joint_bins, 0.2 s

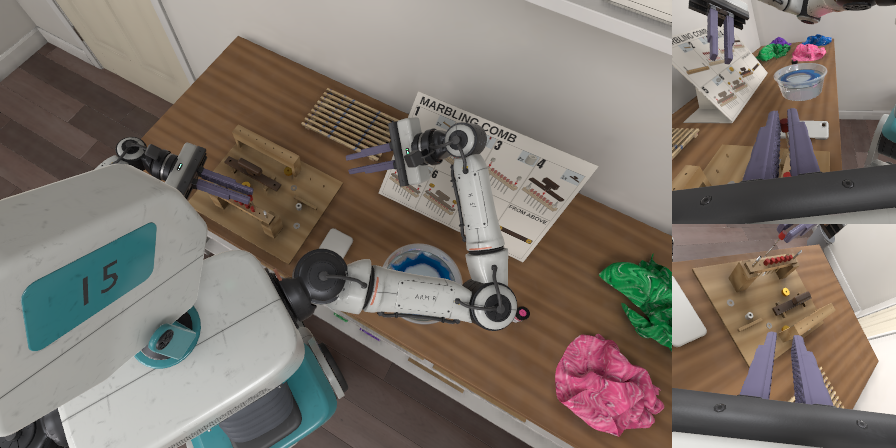R joints 107 132 -82 115 -48 86 -96, 262 -448 226, 55 55 -63, 82 -23 52, 20. L joints 84 0 -95 61 -15 73 86, 336 -205 186, -70 -67 -24, -69 72 0, 10. Torso joints 297. Base. Camera -125 -171 993, 34 -20 -92, -51 -86 0

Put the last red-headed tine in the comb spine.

128 128 128 128 128 128 128 39 126 127 127 128 127 126 127 15 128 128 128 128
